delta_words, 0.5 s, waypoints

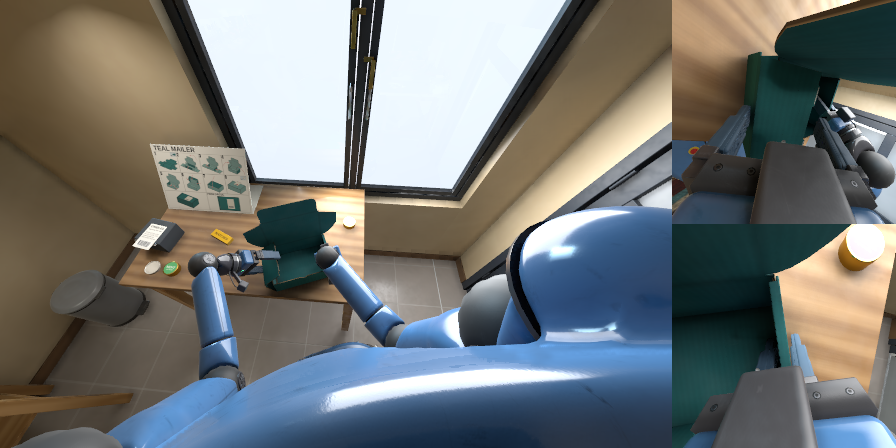R -32 837 432, -2 86 51, 94 -15 31, 21. L -248 754 354, 59 72 37, 70 -68 22, 92. Base. Camera 862, 0 82 57, 100 0 0

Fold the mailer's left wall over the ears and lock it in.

R right 1 down 6 away 1 tipaway 1 close 1 L right 11 down 6 away 1 tipaway 0 close 33 B500501500
